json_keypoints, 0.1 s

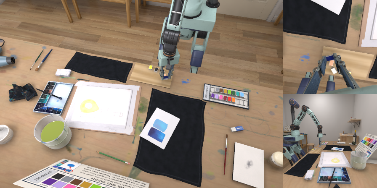R 482 -52 73, 0 0 -100, 42 -91 0, 29. Base. Camera 1176 5 936, -52 -16 -84, -26 97 -2
{"arm": {"points": [481.6, -52.2, 192.6, 471.5, -30.1, 72.5, 492.1, -74.6, 72.6]}, "base": [0.0, 0.0, 0.000]}

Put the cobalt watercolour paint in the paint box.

{"arm": {"points": [479.6, -2.9, 194.4, 469.2, 13.6, 74.3, 490.2, -19.5, 74.4]}}
